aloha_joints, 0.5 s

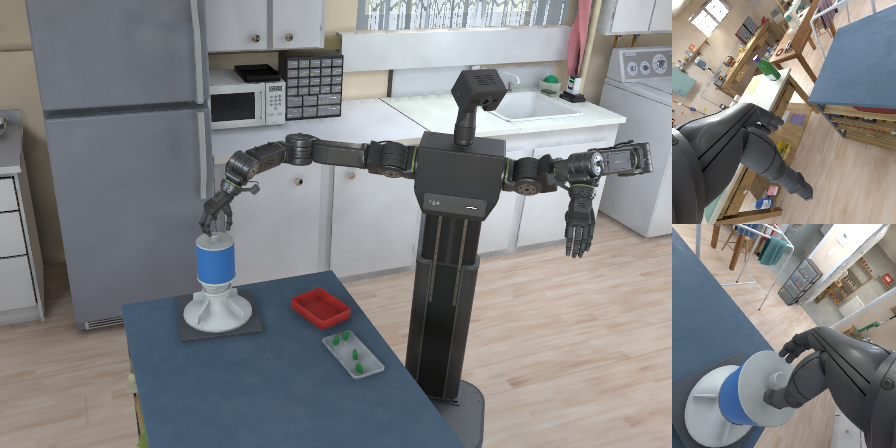R joints 136 89 -128 77 71 -65 32, 466 -656 307, 1 2 -100, 76 -65 -1, 48, tips 13 9 104, 20 70 105, 5 70 105, -8 34 56, -18 33 49. L joints 149 64 -129 110 93 -69 43, 502 298 438, 0 0 -100, -100 0 0, 81, tips 13 10 103, 18 -89 104, 3 -90 105, -11 -90 102, -24 -88 86. Torso joints 838. Base. Camera 2071 28 1202, -88 -18 -45, -23 97 4
[2.606, 1.110, -2.249, 1.922, 1.625, -1.210, 0.745, 1.00, 0.013, 0.010, 0.103, 0.018, -0.089, 0.104, 0.003, -0.090, 0.105, -0.011, -0.090, 0.102, -0.024, -0.088, 0.086, 2.366, 1.547, -2.234, 1.349, 1.246, -1.140, 0.564, 0.60, 0.013, 0.009, 0.104, 0.020, 0.070, 0.105, 0.005, 0.070, 0.105, -0.008, 0.034, 0.056, -0.018, 0.033, 0.049, 0.838, 0.000, 0.000, 0.000]

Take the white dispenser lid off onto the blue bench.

[2.606, 1.110, -2.249, 1.922, 1.625, -1.211, 0.745, 1.00, 0.013, 0.010, 0.103, 0.018, -0.089, 0.104, 0.003, -0.090, 0.105, -0.011, -0.090, 0.102, -0.024, -0.088, 0.086, 2.328, 1.530, -2.243, 1.277, 1.251, -1.093, 0.552, 0.60, 0.013, 0.008, 0.104, 0.020, 0.070, 0.105, 0.005, 0.070, 0.105, -0.008, 0.034, 0.056, -0.018, 0.033, 0.049, 0.838, 0.000, 0.000, 0.000]
